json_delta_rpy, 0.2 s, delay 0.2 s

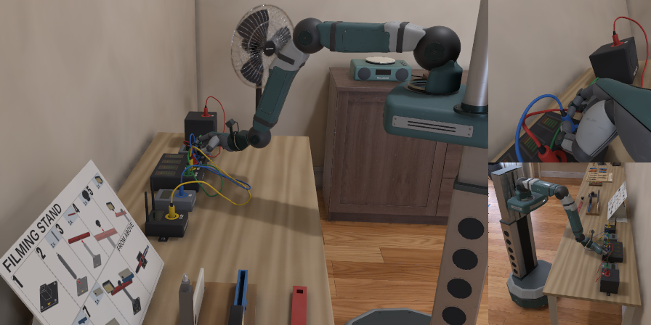R 771 57 71, 68 60 -42, 66 -75 0, 1, tips 19 35 106, 21 56 107, 6 45 63. Base. Camera -105 1453 698, 41 -83 -38, -90 -44 1

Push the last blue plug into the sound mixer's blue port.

{"arm": {"position": {"x": -1.0, "y": 0.9, "z": -0.6}, "grip": 0.00, "index": {"index_x": -1.4, "index_y": 0.4, "index_z": 1.0}}}
